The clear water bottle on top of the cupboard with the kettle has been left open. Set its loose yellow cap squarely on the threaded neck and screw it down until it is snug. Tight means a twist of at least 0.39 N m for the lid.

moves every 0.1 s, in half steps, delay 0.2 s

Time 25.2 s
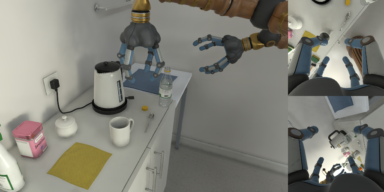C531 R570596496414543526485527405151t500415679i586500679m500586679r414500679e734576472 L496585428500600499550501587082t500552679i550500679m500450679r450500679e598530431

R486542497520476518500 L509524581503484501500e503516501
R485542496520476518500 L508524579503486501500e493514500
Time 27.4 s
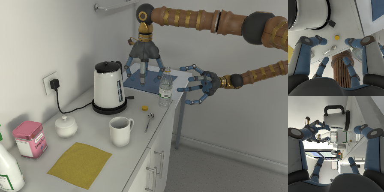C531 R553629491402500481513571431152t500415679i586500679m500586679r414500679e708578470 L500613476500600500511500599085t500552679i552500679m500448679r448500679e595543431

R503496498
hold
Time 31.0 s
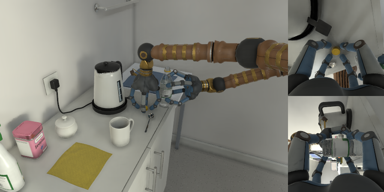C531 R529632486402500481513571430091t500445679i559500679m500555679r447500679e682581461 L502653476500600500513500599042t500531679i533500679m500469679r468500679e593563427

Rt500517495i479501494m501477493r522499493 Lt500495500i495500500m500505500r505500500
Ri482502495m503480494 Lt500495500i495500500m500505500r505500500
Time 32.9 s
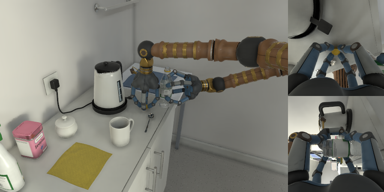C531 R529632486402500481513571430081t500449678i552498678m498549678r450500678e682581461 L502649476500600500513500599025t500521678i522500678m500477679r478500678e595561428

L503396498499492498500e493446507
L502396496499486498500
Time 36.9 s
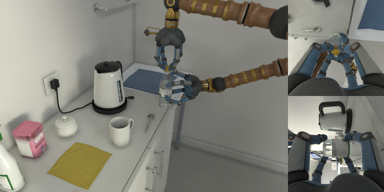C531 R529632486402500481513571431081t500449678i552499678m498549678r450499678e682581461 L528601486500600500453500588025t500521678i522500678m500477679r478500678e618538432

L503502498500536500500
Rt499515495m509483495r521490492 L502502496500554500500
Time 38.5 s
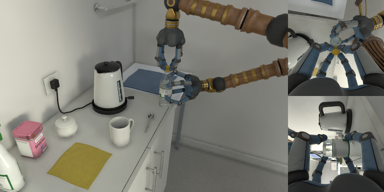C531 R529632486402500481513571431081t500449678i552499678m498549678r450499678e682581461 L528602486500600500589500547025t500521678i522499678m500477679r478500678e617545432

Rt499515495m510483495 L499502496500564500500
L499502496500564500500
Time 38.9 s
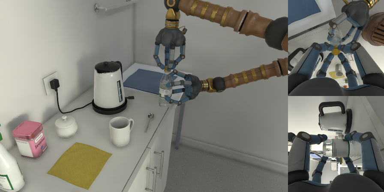C531 R529632486402500481513571431081t500449678i552499678m499549678r450499678e682581461 L528602486500600500600500500025t500521678i522499678m500477679r478500678e617547432

Rt499515495 L499500496500564500500
Rt499515495 L501500497500564500500
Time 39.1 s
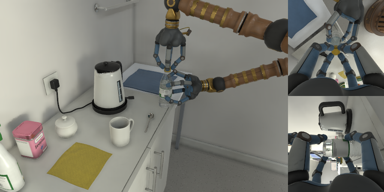C531 R529632486402500481513571431081t500449678i552499678m499549678r450499678e682581461 L528602486500600500597500476025t500521678i522499678m500477679r478500678e616549431

Rt499515495 L501502497500564500500
Rt499515495 L498502497500564500500
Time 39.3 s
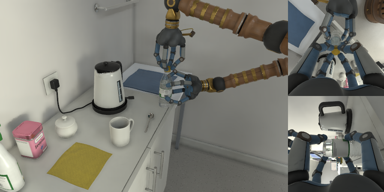C531 R529632486402500481513571431081t500449678i552499678m499549678r450499678e682581461 L528602486500600500591500458025t500521678i522500678m500477679r478500678e616550431

Rt499515495 L498500497500564500500
Rt499515495 L498500497500564500500
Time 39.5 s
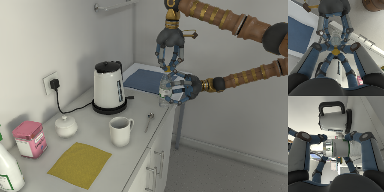C531 R529632486402500481513571431081t500449678i552499678m499549678r450499678e682581461 L528602486500600500574500433025t500521678i522500678m500477679r478500678e616552431

Rt499515495 L498500497500564500500
Rt499515495 L499500498500562500500
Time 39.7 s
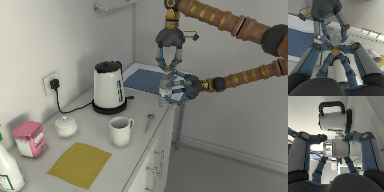C531 R529632486402500481514571431081t500449678i552499678m499549678r450499678e682581461 L528602486500600500555500417025t500521678i522500678m500477679r478500678e615553431

Rt499515495 L501502497500562500500
Rt499515495 L501500497500564500500
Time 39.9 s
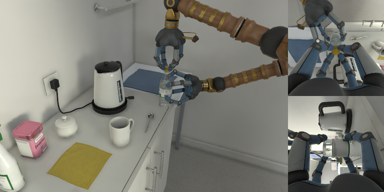C531 R529632486402500481514571431081t500449678i552499678m499549678r450499678e682581461 L528602486500600500533500406025t500521678i522500678m500477679r478500678e614555431

Rt499515496 L499500498500564500500
L499500498500562500500
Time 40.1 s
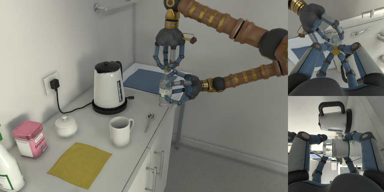C531 R529632486402500481514571431081t500449678i552499678m499549678r450499678e682581461 L528602486500600500510500400025t500521678i522500678m500477679r478499678e613557430

L499500498500562500500
L499500498500564500500
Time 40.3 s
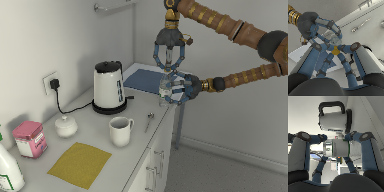C531 R529632486402500481514571431081t500449678i552499678m499549678r450499678e682581461 L528602486500600500485500401025t500521678i522500678m500477679r478499678e613558430

L501500497500564500500
L501500497500560500500
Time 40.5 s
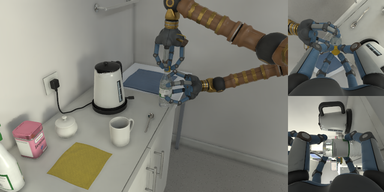C531 R529632486402500481513571431081t500448678i552499678m499549678r450499678e682581461 L528602486500600500462500407025t500521678i522500678m500477679r478499678e612560430

Rt499515495 L500498500500556500500
Rt499515495 L500500500500552500500
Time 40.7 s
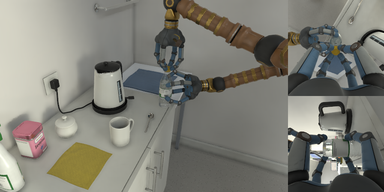C531 R529632486402500481513571431081t500449678i552499678m499549678r450499678e682581461 L528602486500600500441500420025t500521678i522499678m500477679r478499678e611562429

Rt499515495i484508495 L502500499500546500500t499476485i468503479m503538474r535495477
Rt499515495 L501500497500540500500t499476485i469505479m505538473
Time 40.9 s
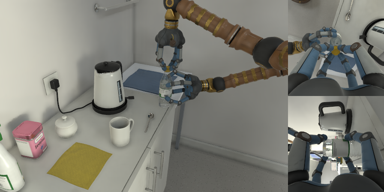C531 R529632486402500481513571430081t500448678i552499678m499549678r450499678e682581461 L528602486500600500425500434024t500521678i521497678m497477679r477501678e609564429

Rt499515495 L501500497500536500500t499476485i470507479m507538473r536492476
Rt499515496 L502500499500530500500t498476485m509538474r535490476
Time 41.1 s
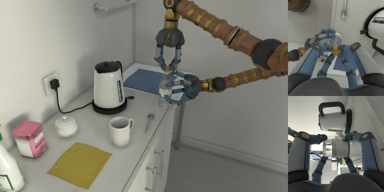C531 R529632486402500482513570430081t500449678i552499678m499549678r450499678e682581461 L528602486500600500414500449024t500521678i520495677m495477678r477502678e609565428

L502498499500520500500t498476485i470510480r535488476
L502498499500514500500t498476485i470511480m511537474
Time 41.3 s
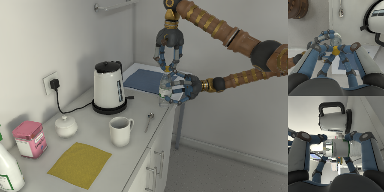C531 R529632486402500482513571430081t500449678i552499678m499549678r450499678e683581461 L528602486500600500408500461024t500520678i520494677m494477678r478504678e608566428

L502500499500510500500t498476485i470512480m512538474r535487476
L502500499500510500500t498476485i470513480m513538474r535486476
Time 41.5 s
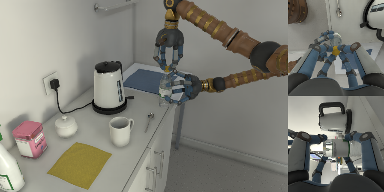C531 R529632486402500482513571430081t500449678i552499678m499549678r450499678e683581461 L528602486500600500405500468024t500520678i520494677m493477678r478504678e608567428

L502498499500510500500t498476485i470514480r535485476
L502498499500510500500t498476485i469515479m514538474r535484476
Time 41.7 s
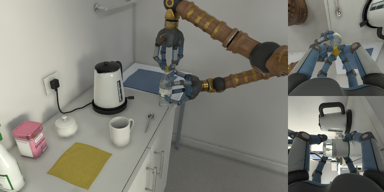C531 R529632486402500482513571430081t500449678i552499678m499549678r450499678e683581461 L528602486500600500404500470024t500520678i520494677m494477678r478504678e608567428

R502498499500500500500 L502498499500500500500t498476485
Lt498476485i469514479m515538473r535483475
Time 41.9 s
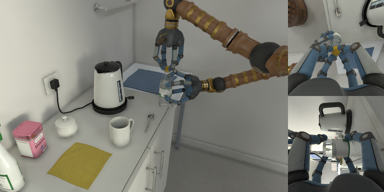C531 R529632486402500482513571430081t500449678i552499678m499549678r450499678e683581461 L528602486500600500404500473024t500520678i521495677m494477678r478504678e607567428

R503498498 Lt497476485
Lt497476485m515538473r535483475
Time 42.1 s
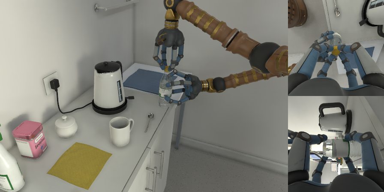C531 R529632486401500483512571430081t500449678i552499678m499550678r450499678e683582462 L528602486499600500403499474024t500520678i521496677m494477678r478504678e607567428

Rt499515496m511482494 Lt497476485i468513478
Rt499514496i484507496 Lt498481489i472509483m510533479r531488481
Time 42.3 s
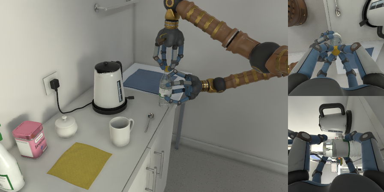C531 R529632486401500484512571430081t500449678i552499678m499550678r450500678e684582462 L528602486500600500404500472024t500520678i521497678m495477678r478503678e607567428

Lt499492496i489504495m504513494r512496494
Lt500501500i500499500m499500500r500501500
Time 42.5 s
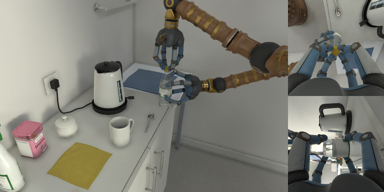C531 R529632486401500484512571430081t500449678i552499677m499550679r450500678e684582462 L528602486500600500404500472024t500520678i522497678m496477678r478502678e607567428

Lt500501500i501500500m500499500r499500500
Lt500501500i502501500m501498500r499498500
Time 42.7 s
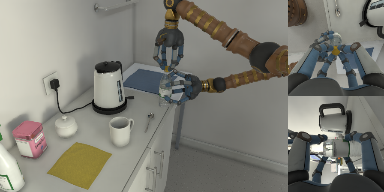C531 R529632486401500484512571430081t500449678i552499678m499550679r450500678e684582462 L528602486500600500404500472025t500521678i522497678m495477679r478503678e607567428

L501500497t500502499i502502499m501498499r498498499
Lt500505499i505502499m502496499r495498499
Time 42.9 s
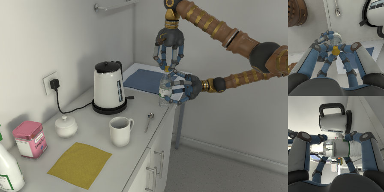C531 R529632486401500483512571430081t500449678i552499678m499550678r450500678e684582462 L528602486500600500404500472028t500523679i523495678m494475679r476505679e607567428

Lt500508500i508503500m504493500r492497500
Li506503501m504494501
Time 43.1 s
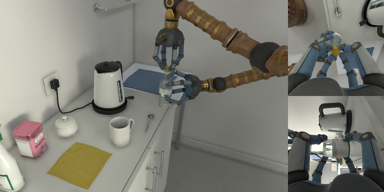C531 R529632486401500483512571430081t500449678i552499678m499550678r450500678e683581462 L528602486500600500404500473030t500523679i524496678m494474679r475504679e607567428

Lm503497501r497498501
Lm502500500
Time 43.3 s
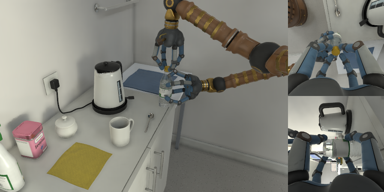C531 R529632486402500483513571430081t500449678i552499678m499550678r450500678e683581462 L528602486500600500404500473037t500528678i528498678m496471678r472502678e607567428

hold
hold
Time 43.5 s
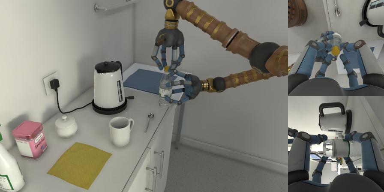C531 R529632486402500482513571430081t500449678i552499678m499550678r450500678e683581462 L528602486500600500404500473044t500531679i531499678m499468679r468501679e607567428

Rt499508498i491504498m504490497r512496496 L502492499t500506500i506500500m500495500r495500500e497488502
Rt500501500i499500500m501499500r501499500 L502486499r494500500e502476506
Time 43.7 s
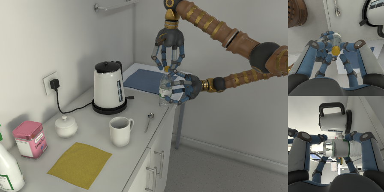C531 R529632486402500482513571430081t500449678i552499678m499550678r450500678e683581462 L528602486500600500404500473044t500531679i531500678m500468679r468500679e607567428

Rt500499500i501500500m500501500r499500500 L503476498e504466509
Rt500499500i502501500m501501500r499499500 L502468496e504460509
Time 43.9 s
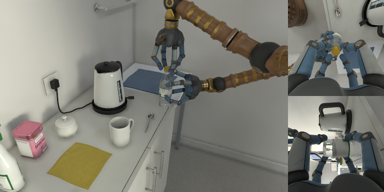C531 R529632486402500482513571430081t500449678i552499678m499550678r450500678e683581462 L528602486500600500404500473046t500533679i532500678m500468679r468500679e608567428

Rt500499500i502501500m502502500r499499500 L501462497e504454509
Rt500498500i502501500m502502500r499499500 L501462497e504450509
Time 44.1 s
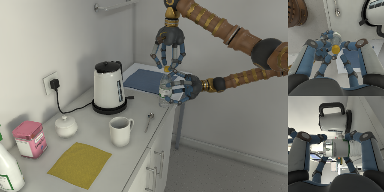C531 R529632486402500482513571430084t500447679i553498678m497551679r448501678e683581462 L528600486500600500404500473054t500537679i536500678m500464679r463500679e609563429

Rt500492500i509502500m502510500r491499500 L504462495e508448509
Rt500484500i516503500m503518500r483499500 L508462490e512452507
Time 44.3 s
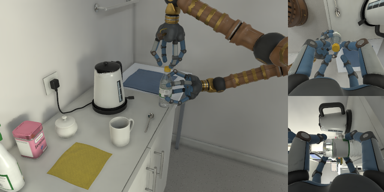C531 R529632486402500482513571430086t500447679i554498678m497552679r447501678e683581462 L528597486500600500404500473054t500537679i537500678m500463679r463500679e610558430

Rt500481500i520502500m502521500r480499500 L511464480e518458505
R503496498t500484500i517500500m501517500r483500500 L514466474e524460503
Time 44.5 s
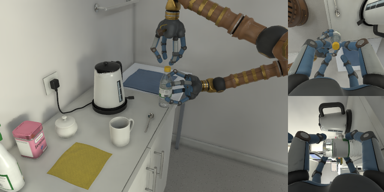C531 R529632486402500482513571430092t500444679i557498678m498555679r445500679e683581462 L528592486500600500404500473054t500537679i537500678m500463679r462500679e612553431

R512494499t500492500i509500500 L518472469e526466502
R523488501i503500500m500504500 L517476464e527468501
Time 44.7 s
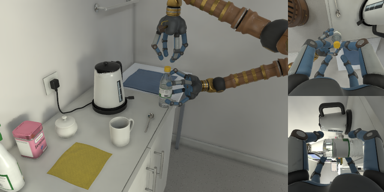C531 R529632486402500482513571430117t500431679i569500678m500568679r433500679e683581461 L529588484500600500404500473054t500537679i537500678m500463679r462500679e615548432

R541482504 L519480463e533462499
R562474509 L521482464e533462499
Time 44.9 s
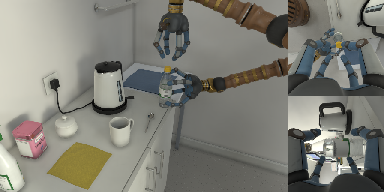C531 R530632487402500482513571430133t500424679i577500678m500576679r424500679e684581462 L530585481500600501404500473054t500537679i537500678m500463679r462500679e619544432

R577466513 L518480466
R584464513e575476529 L516484470e519464497
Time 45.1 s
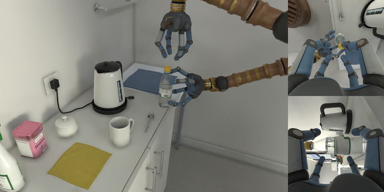C531 R534630487402500483512571430134t500423679i577500678m500577679r423500679e689581465 L532583477500600501404500473054t500537679i537500678m500463679r462500679e623540432

R582466514e573470523 L510488479e515456497
R577468510e564474519 L505490487e505472497
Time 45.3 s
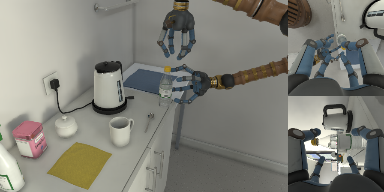C531 R542627489401500483512571430134t500423679i577500678m500577679r423500679e699579468 L534581473500600501404500473054t500537679i537500678m500463679r462500679e627537431

R556476508e548478513 Le497492499
R535484505 L501500497
